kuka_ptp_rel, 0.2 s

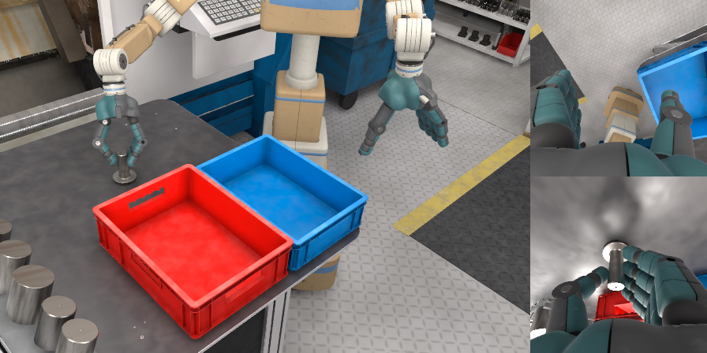R joints 20 44 67 53 -73 -121, 584 -524 79, 35 13 -93, -34 94 0, 23, tips 0 -32 180, 43 17 184, 14 17 184, -14 17 184, -43 17 184. L joints 69 12 43 8 -110 119, 705 213 289, 1 13 -99, 36 -93 -12, 156, tips 0 97 180, 43 -93 183, 14 -93 183, -14 -93 183, -43 -93 183. Torso joints 662. Camera 1826 -126 990, -80 1 -61, -4 100 7

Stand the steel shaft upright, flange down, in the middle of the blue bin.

R: PTP_REL {A1 -0.21, A2 0.36, A3 0.99, A4 0.17, A5 -0.50, A6 0.63}
R: GRIP(7.0)
R: SET_thumb({thumb_x 0.0, thumb_y 6.4, thumb_z -3.4})
R: SET_index({index_x 0.0, index_y -3.2, index_z -1.2})
R: SET_middle({middle_x 0.0, middle_y -3.2, middle_z -1.2})
R: SET_ring({ring_x 0.0, ring_y -3.2, ring_z -1.2})
R: SET_little({little_x 0.0, little_y -3.2, little_z -1.2})
L: PTP_REL {A1 -0.10, A2 0.03, A3 0.23, A4 0.02, A5 -0.11, A6 0.00}
